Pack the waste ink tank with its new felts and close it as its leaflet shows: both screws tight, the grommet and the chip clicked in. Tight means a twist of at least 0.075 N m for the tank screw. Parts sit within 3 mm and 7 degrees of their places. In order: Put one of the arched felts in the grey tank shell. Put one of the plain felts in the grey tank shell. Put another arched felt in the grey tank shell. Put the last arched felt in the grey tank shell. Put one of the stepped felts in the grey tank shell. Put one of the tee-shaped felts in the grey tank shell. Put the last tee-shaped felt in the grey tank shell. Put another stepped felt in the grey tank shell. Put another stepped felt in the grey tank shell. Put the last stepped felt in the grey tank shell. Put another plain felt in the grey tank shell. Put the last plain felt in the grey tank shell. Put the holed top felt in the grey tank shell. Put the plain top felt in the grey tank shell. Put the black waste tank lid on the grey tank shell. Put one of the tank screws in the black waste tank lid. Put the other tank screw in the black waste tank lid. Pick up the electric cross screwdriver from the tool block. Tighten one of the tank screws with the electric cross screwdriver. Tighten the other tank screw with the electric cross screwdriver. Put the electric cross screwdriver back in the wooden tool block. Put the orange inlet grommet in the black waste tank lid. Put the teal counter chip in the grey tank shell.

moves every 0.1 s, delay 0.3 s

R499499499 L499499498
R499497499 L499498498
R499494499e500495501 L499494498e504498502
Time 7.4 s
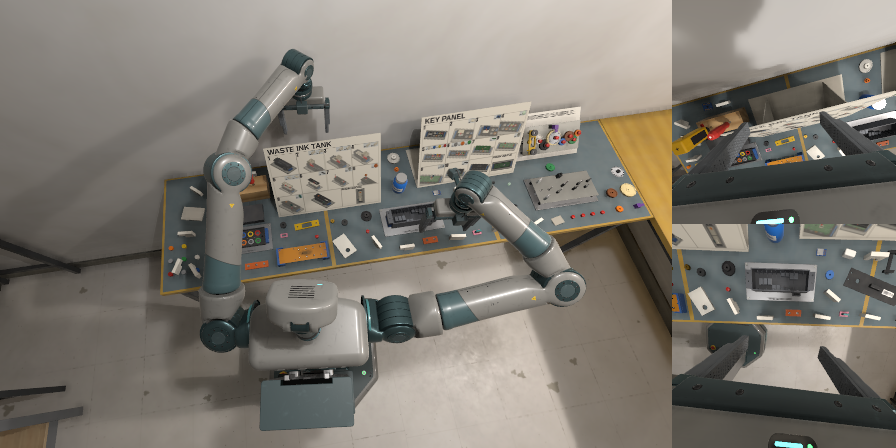C568 R586755350500600500600500504128e644720297 L476737433500600500600500504128e432687361

R499488499e500489501 L499489498e503493502
R499482498e500483501 L499482498e503485502
R499476498e500477501 L498477498e503480502
R499470498e500473501 L498471499e504477502
R499465499e499468501 L499465499e506475502
R498464499e499467502 L499463499e507474502
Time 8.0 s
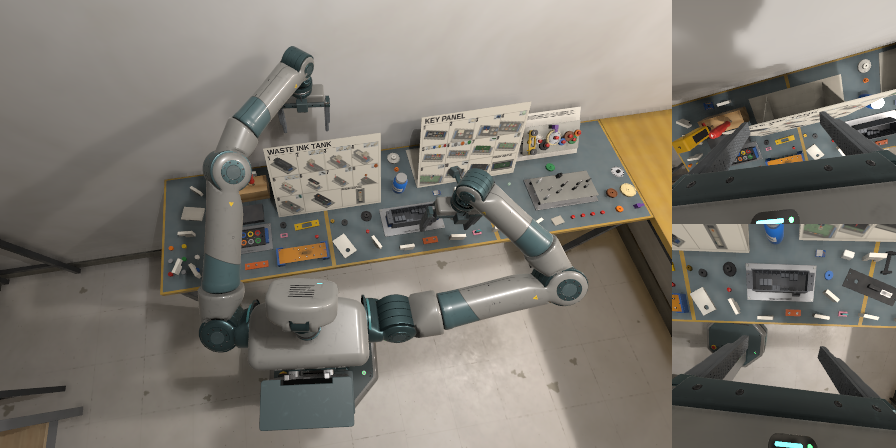C568 R586752350500600500600500504128e644717297 L476735433500600500600500504128e432684361

R498464499e499467501 L499464498e506473501
R499467499e499469501 L498467498e505473501
R499469499e500470501 L498469498e504474501
R499469499e500471501 L498470498e504474502
R499471499e500471501 L499472498e503474502
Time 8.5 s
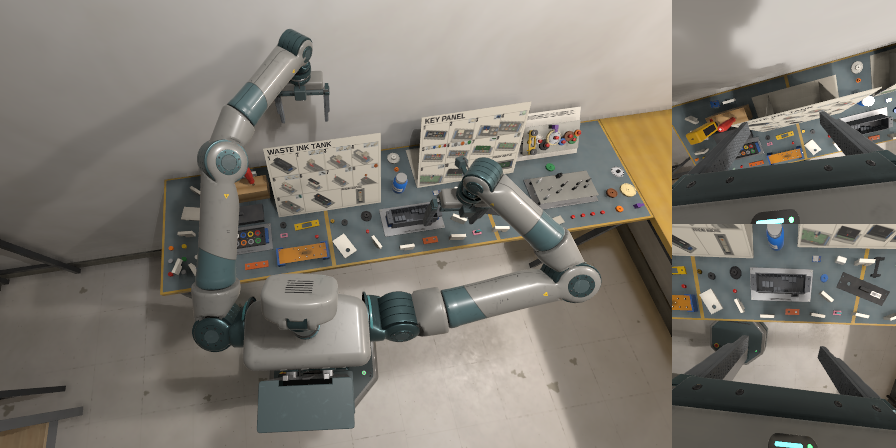C568 R586739350500600500600500504128e644705297 L476722433500600500600500504128e433673361

R499470499e500471501 L499471498e503474502
R499470498e500471500 L499470498e503474502
R499469498e500470501 L498469498e504474502
R499469498e500470501 L498469498e504474502
R498470499e500470501 L498470498e504474502
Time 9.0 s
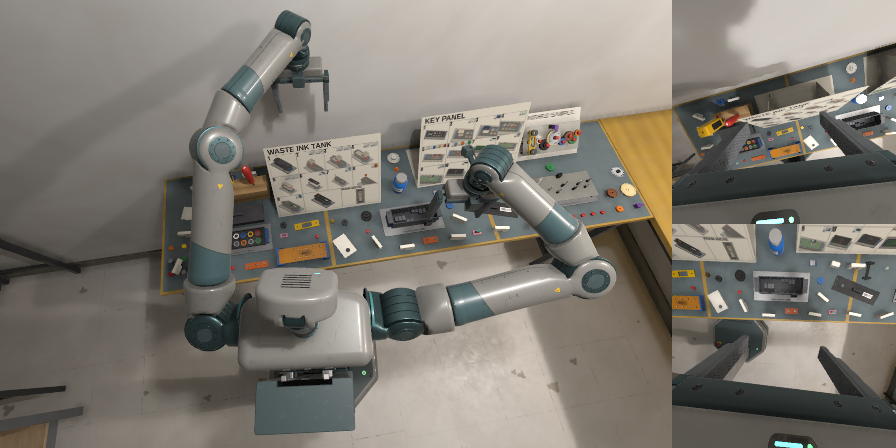C568 R586728350500600500600500504128e644693297 L476710433500600500600500504128e433661361

R498470499e500471501 L499470498e504474502
R498469499e500470501 L499470498e504474502
R499469499e500470501 L499469498e504474502
R499469498e500470501 L498470498e504474502
R499470498e500471501 L498470498e504475502
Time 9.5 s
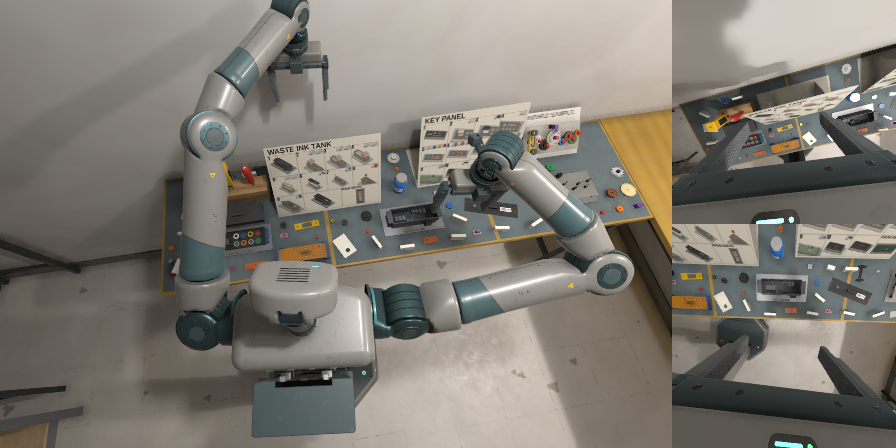C568 R586716350500600500600500504128e644681297 L476698433500600500600500504128e433649361

R499471498e500472501 L498472498e504475502
R499472499e500472501 L499472498e504475502
R499474499e500473501 L499474498e502475502
R499478499e501476500 L499478498e501477502
R498484498e501482501 L498484498e501484502
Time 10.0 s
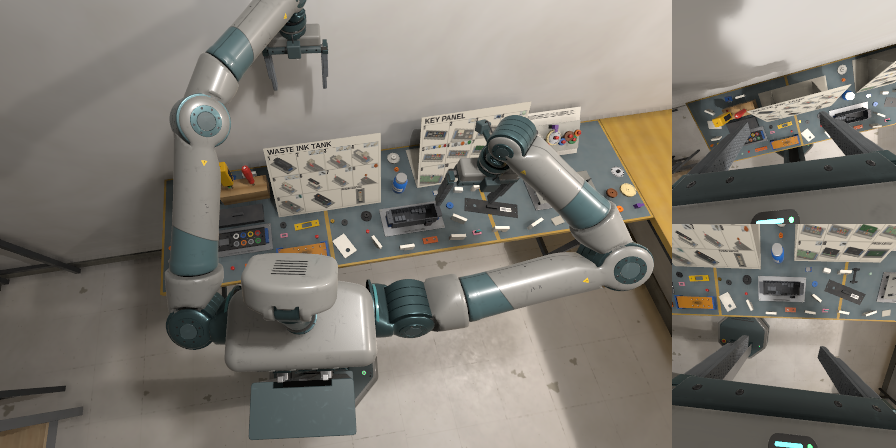C568 R586704350500600500600500504128e644669297 L476686433500600500600500504128e433637361

R498490498 L498491498e503492502
hold
R499497499
hold
L499498498
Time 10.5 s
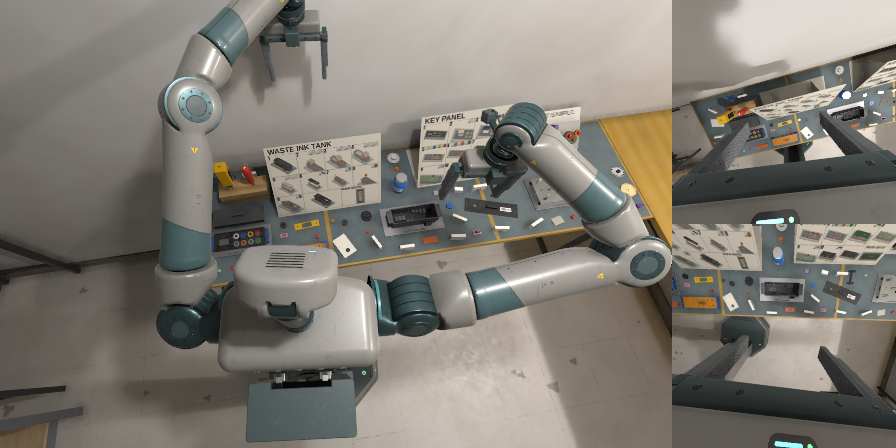C568 R586696350500600500600500504128e644661297 L476679433500600500600500504128e432627361

hold
hold
B500498501
B500490503
B499478507
B499466511
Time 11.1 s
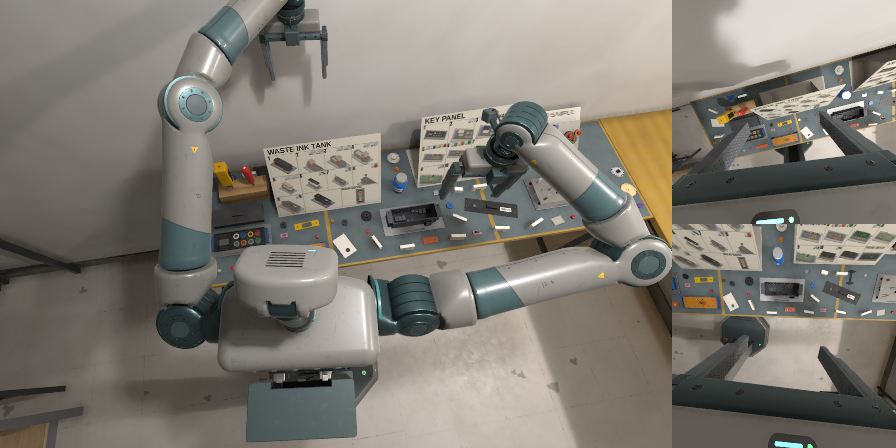C568 R586696350500600500600500504128e644661297 L476678433500600500600500504128e432627361

B499456514
B499449516
B498444517
B498442518
B498443518
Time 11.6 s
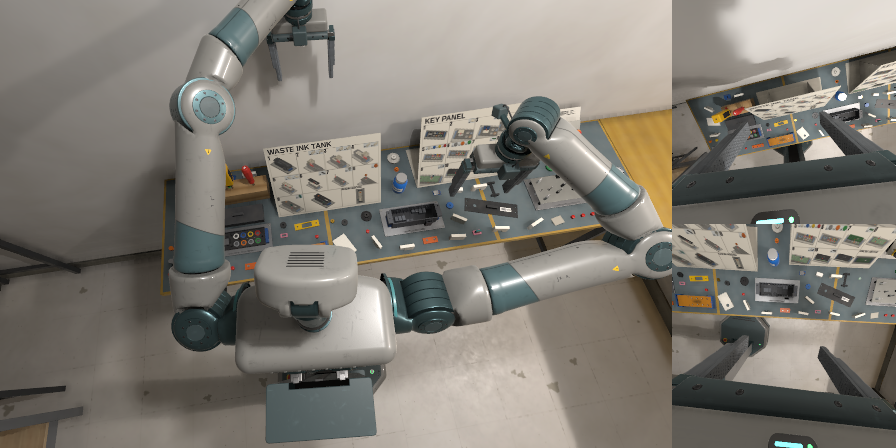C568 R595696353500600500600500507128e655661302 L483678433500600500600500507128e442627360

B499447517
B499454515
B499463512
B499475508
B500487504
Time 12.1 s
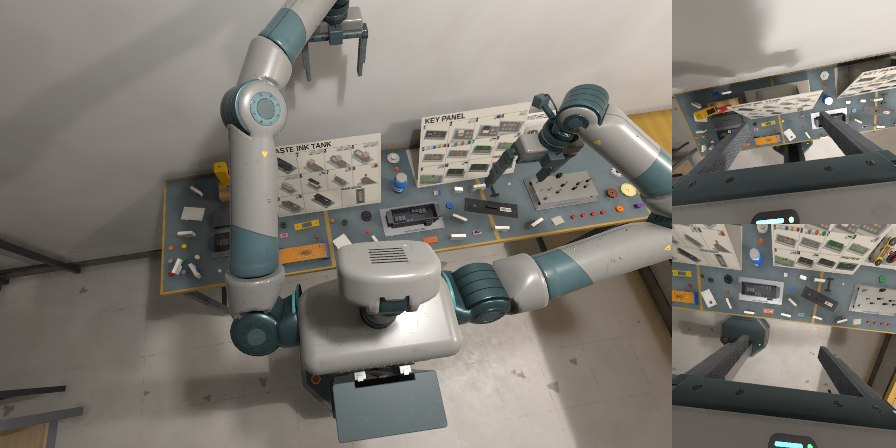C568 R619696360500600500599500513128e681661313 L502678433500600500599500513128e464627358

hold
hold
hold
hold
hold
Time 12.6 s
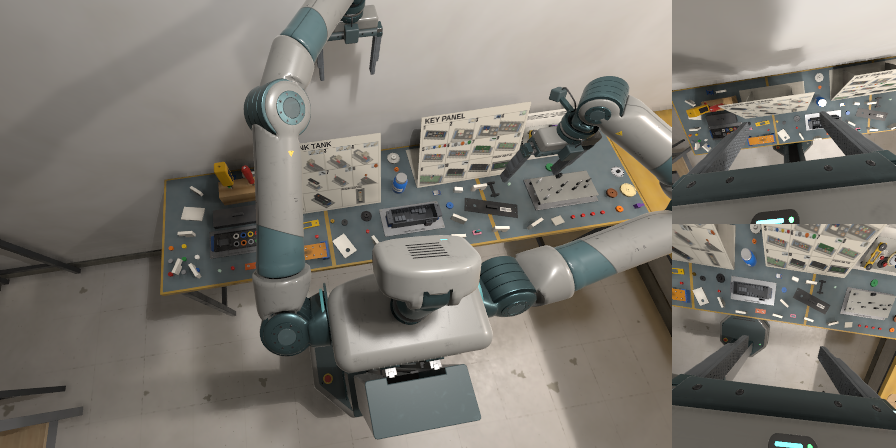C568 R628696364500600500599500516128e691660319 L509678434500600500599501516128e472627357

hold
hold
hold
hold
hold
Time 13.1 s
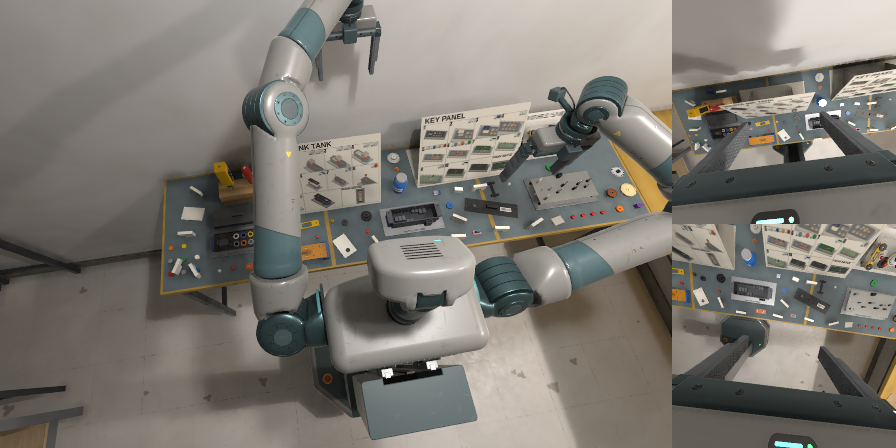C568 R628696364500600500599500515128e691661318 L509678434500600500599500516128e473627358

hold
hold
hold
L498500498
L496502498
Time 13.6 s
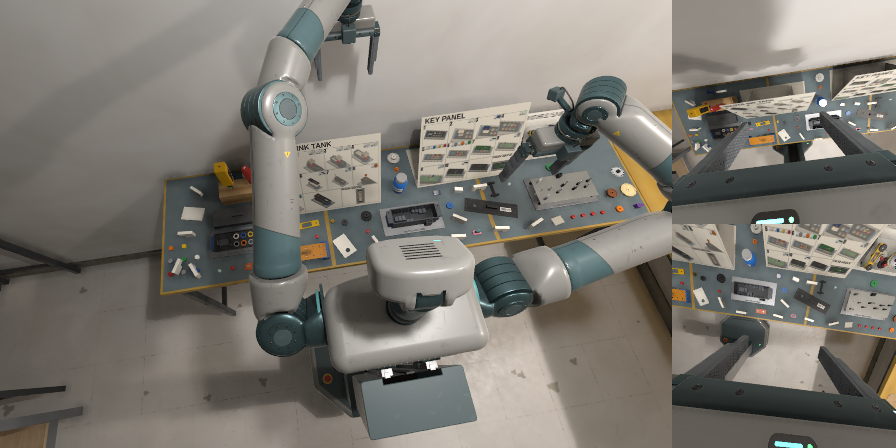C568 R627696364500600500599500516128e691661318 L508678434500600500599500516128e473627357

L493505498499500499500
L491509498498499498500
L489513498497499497500
L486519498497498496500
L482524498496498495500
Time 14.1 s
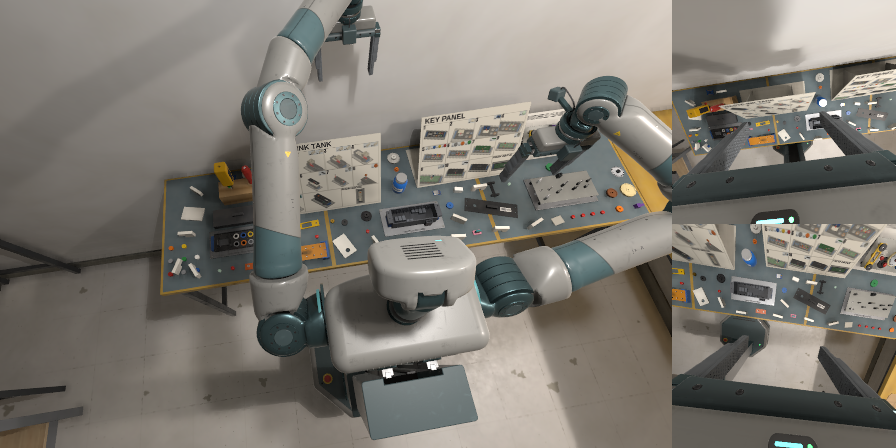C568 R627696364500600500599500516128e691661318 L508679434500600500599500516128e472627358

L479528497496498495500
L476532496495497494500
L475537493494497493500
L474541491493496492500
L472545489492496491500
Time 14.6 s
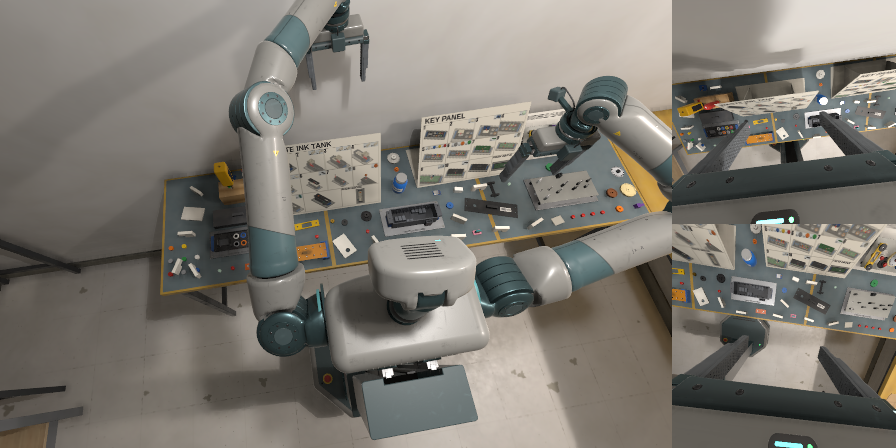C568 R627696364500600500599500516128e691661318 L503687434505600495598496518128e464631359

L471548486492496491500
L470551482492495490500
L469552478492495490500
L468553474491494489500e446539497
L468552472492494489500e444542493
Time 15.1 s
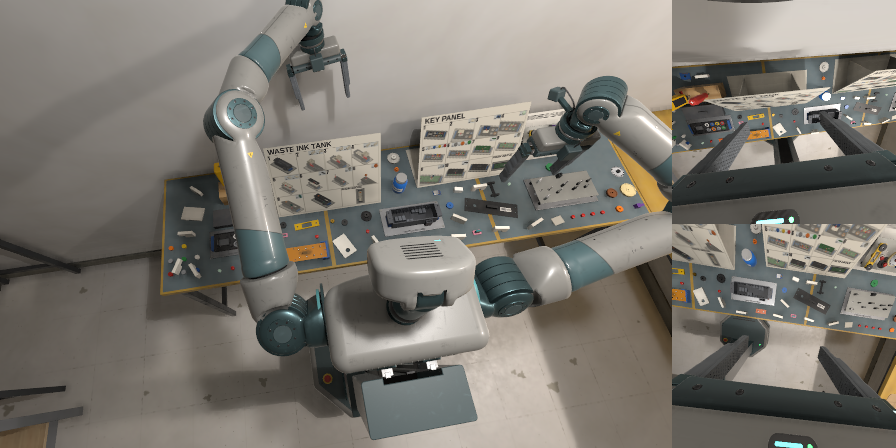C568 R627696364500600500599500516128e691661318 L492703431516598486596487524128e448639361

L466548471493493489500
L464542470495493489500
L462535470496492490500
L460529470498492490500e443532471
L459525470500492491500
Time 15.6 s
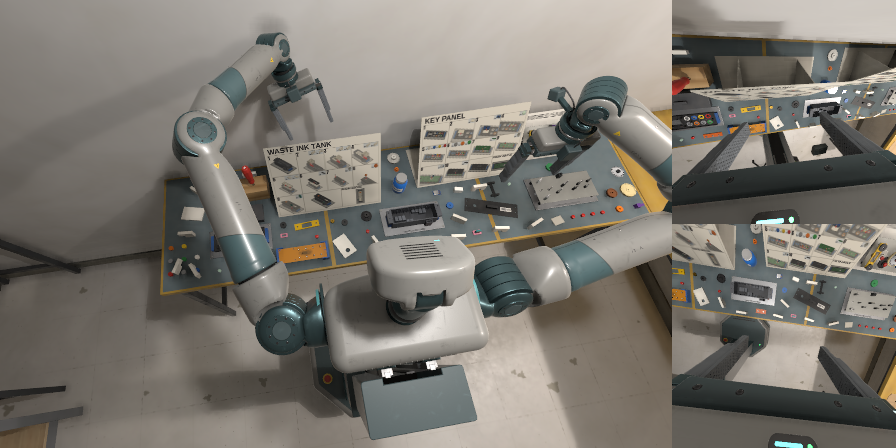C568 R627696364500600500599500516128e691661318 L480725422532592477592477533128e425653358

L456523469501492492500
L452522469502492494500
L445521467502493497500e450524452
L436522464503493501500
L426523461504494505500
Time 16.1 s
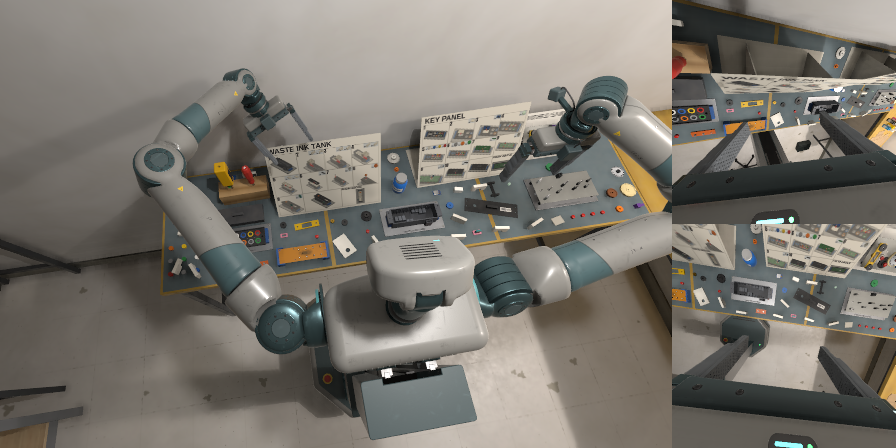C568 R627696364500600500599500516128e691661318 L465737410546587480584466543128e402664346

L418523458504495509500
L415524455504496512500
L416524452503497513500
L420524451503497513500
L425523449502497513500
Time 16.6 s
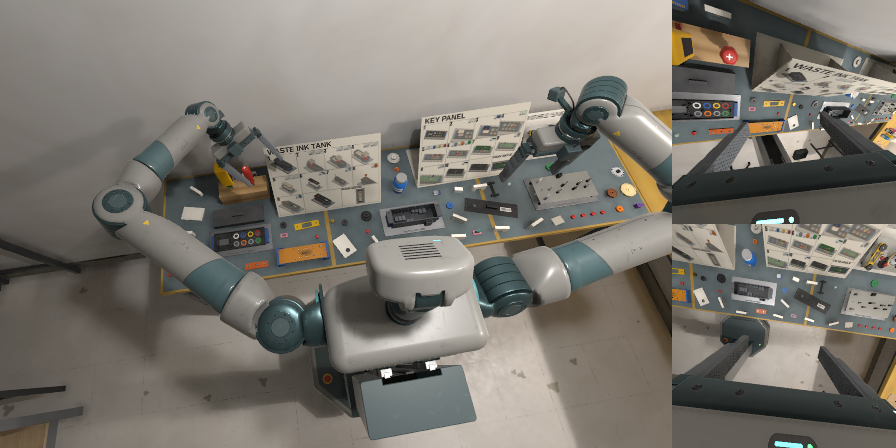C568 R627696364500600500599500516128e691661318 L439747396546588488580465549128e382672324

L430523448502497513500
L436521447502497512500
L442520448502497511500
L447519448502496511500
L452519449501496510500
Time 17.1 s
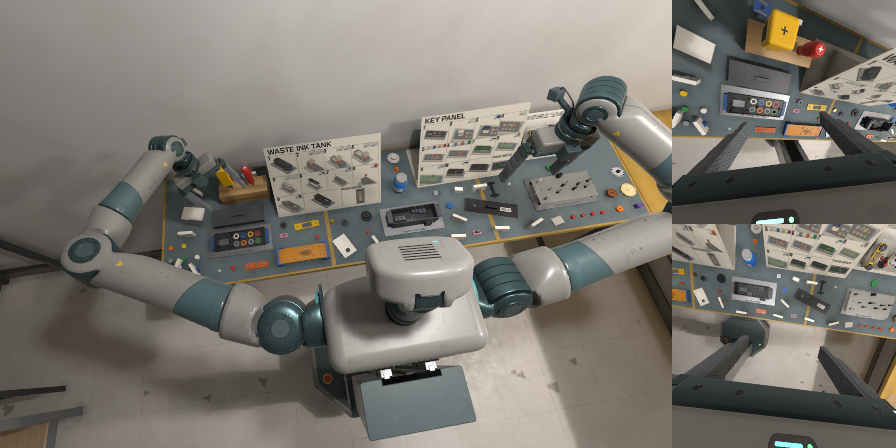C568 R627696364500600500599500516128e691661318 L407756377531595494582477552128e371677298

L458518451501497510500
L463516454501497509500
L468515457501497508500
L471513459500497508500
L475512462500498507500
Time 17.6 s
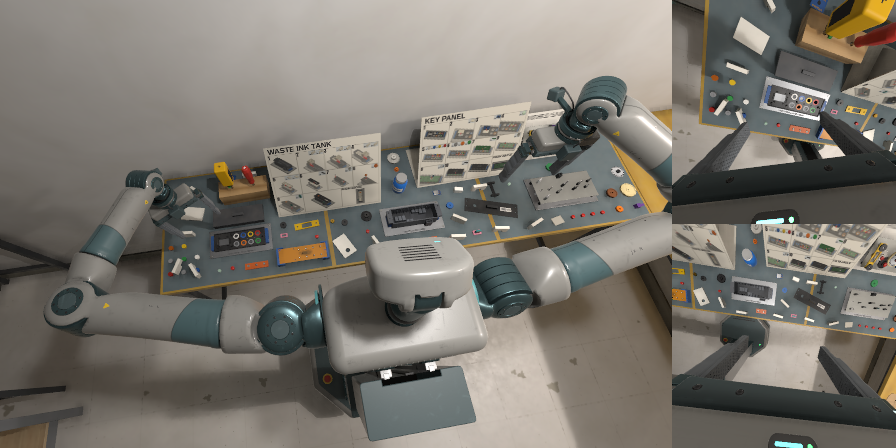C568 R627696364500600500599500516128e691661318 L386765357517599498582487556128e366684274

L479511465500498506500
L482510469501498506500
L485509472501498505500
L488507476500498504500e505511477
L491506480500498503500
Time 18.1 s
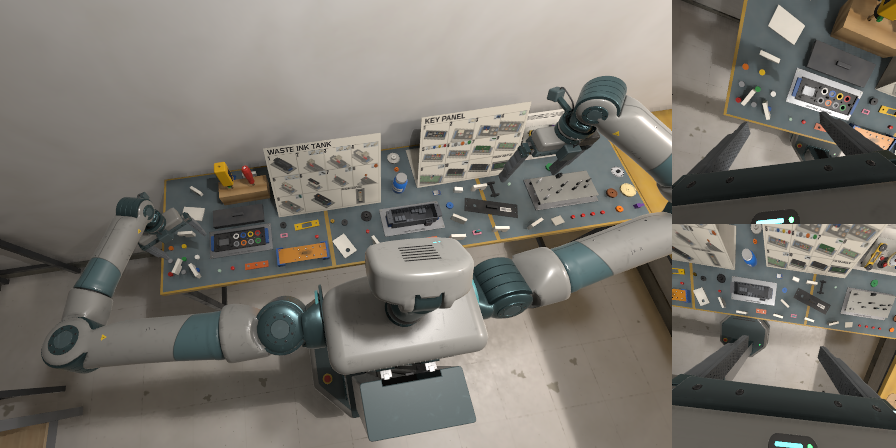C568 R627696364500600500599500516128e691661319 L374770341507600499581495558128e367690257

L494504485500499503500
L496503489
L497501492
hold
hold
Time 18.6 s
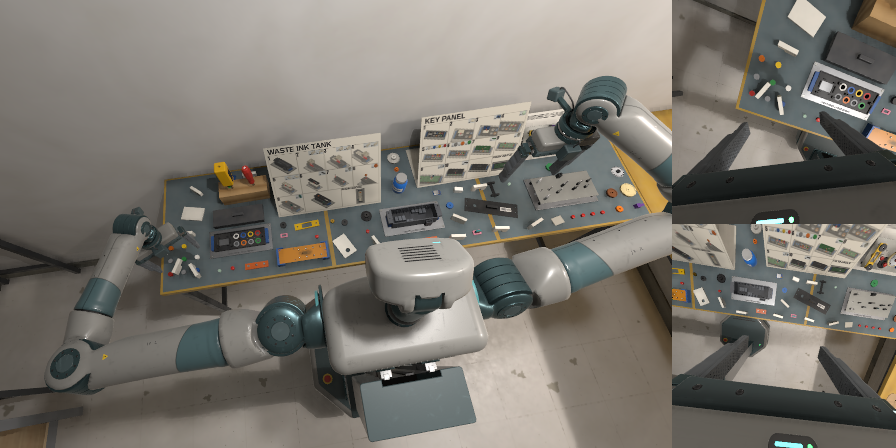C568 R627696364500600500599500516128e691661319 L369774332501600500580499560128e368694247

hold
hold
hold
L501499499
L501499498
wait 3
L501499499
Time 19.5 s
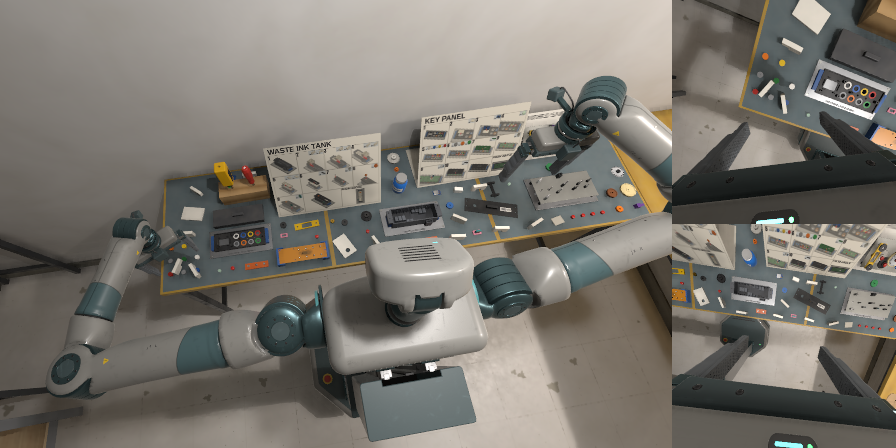C568 R627696364500600500599500516128e691661319 L368774330500600500580500560128e369694246

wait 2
L501504499500500500460
L501511499500500500460
L501525499500500500460
L500538499500500500460
L500547499500500500460
L500549499500500500477
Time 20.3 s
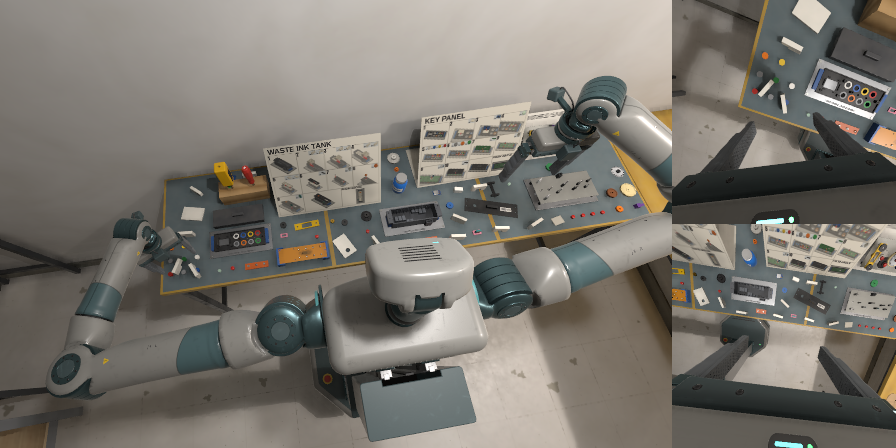C568 R627696364500600500599500516128e691661319 L369775330500600500580500560090e369694246

L501540499
L500529499
L501515499
hold
hold
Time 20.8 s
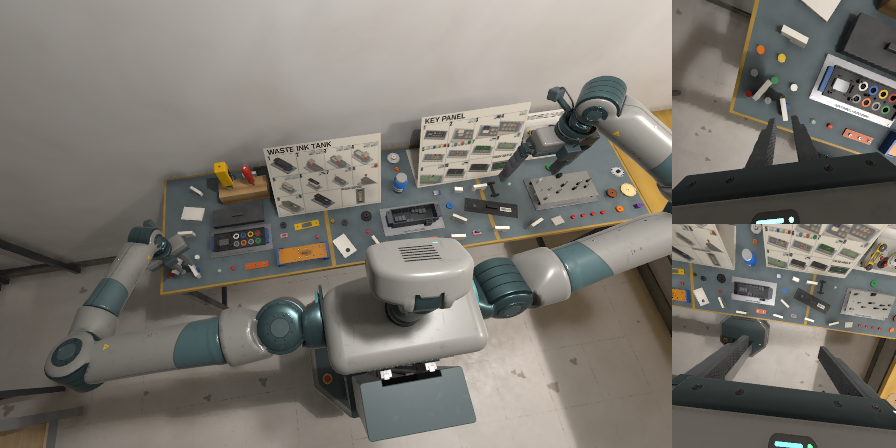C568 R627696364500600500599500516128e691661319 L368792330500600499580500560028e367693251

hold
hold
L501507500
L501515500501500501500
L501525500
